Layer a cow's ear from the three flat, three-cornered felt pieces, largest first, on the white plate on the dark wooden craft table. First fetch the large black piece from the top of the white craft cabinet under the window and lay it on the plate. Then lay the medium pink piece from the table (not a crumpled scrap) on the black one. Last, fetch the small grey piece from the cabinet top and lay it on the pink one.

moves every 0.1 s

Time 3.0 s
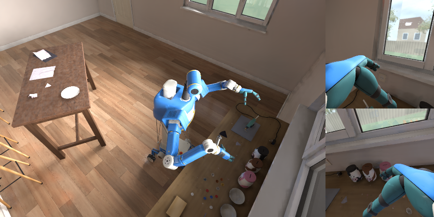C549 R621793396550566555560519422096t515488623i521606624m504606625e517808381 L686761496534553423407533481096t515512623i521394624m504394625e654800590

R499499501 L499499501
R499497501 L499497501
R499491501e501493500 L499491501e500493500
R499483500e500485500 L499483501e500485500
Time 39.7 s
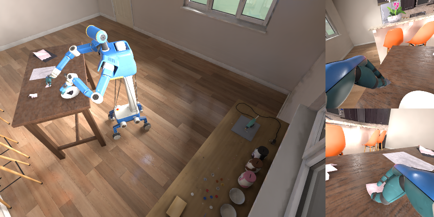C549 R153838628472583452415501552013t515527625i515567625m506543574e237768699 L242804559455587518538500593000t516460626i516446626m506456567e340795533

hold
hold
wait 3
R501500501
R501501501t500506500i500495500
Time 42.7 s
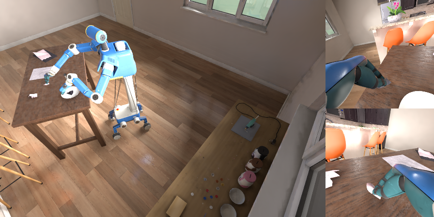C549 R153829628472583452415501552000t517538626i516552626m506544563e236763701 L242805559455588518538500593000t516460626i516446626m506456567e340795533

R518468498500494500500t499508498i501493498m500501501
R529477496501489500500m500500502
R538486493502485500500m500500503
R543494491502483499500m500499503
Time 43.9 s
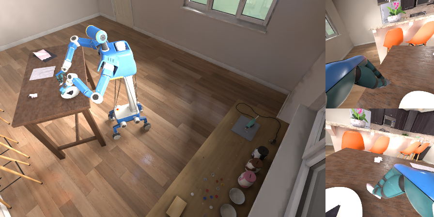C549 R207819617507587451401499484000t517539625i517554626m506544567e238750723 L242805559455588518538500593000t516460626i516446626m506456567e340795533

R545498490502482499500t499508497i501491497e500492499
R542498490502484499500t499508498i501492498m500500501
R534498493501487499500
R525498495501490500500
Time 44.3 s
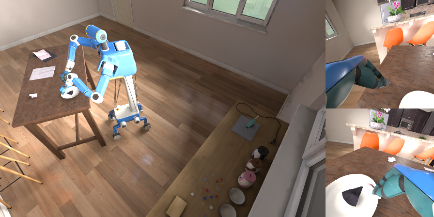C549 R223819614518588455407500463000t517539626i516554626m506544567e238748723 L242805559455588518538500593000t516460626i516446626m506456567e340795533

R513498498
hold
R501499501500500499500
hold
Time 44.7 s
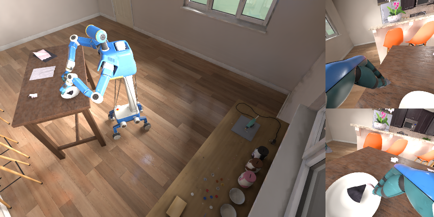C549 R225819613519588456408501461000t517539626i516554626m506544567e238747723 L242805559455588518538500593000t516460626i516446626m506456567e340795533

Rm500500501
hold
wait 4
R506502487499498500500
R510506474499496501500
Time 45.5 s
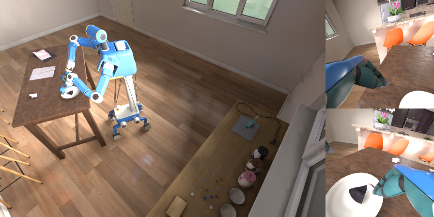C549 R227820610520588456409501459000t517539626i516554626m506544568e238748721 L242804559455588518538500593000t516460626i516446626m506456567e340795533

R513509467500494501500
R513510467500494501500
R511512474
R507513485499498500500
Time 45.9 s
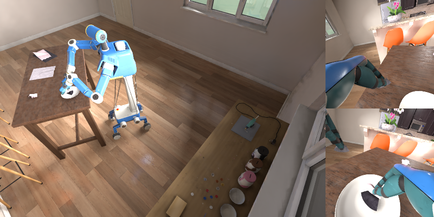C549 R231825597522588458412500453000t517539626i516554626m506544568e235754709 L242805559455588518538500593000t516460626i516446626m506456567e340795533

R503515495
R501515500
R501509502t499504498i501496498m500500501
Rt499497499i500503500m500499504
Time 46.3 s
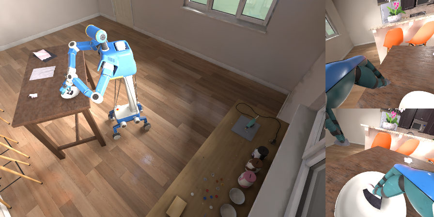C549 R232831597523587457412500452000t517539625i517554626m506544569e236759707 L242805559455588518538500593000t516460626i516446626m506456567e340795533

R501499501t499493499i499508499m500500505
Rt499492499i499508499m500500505
Rm500500502
Rt499497500m500500501
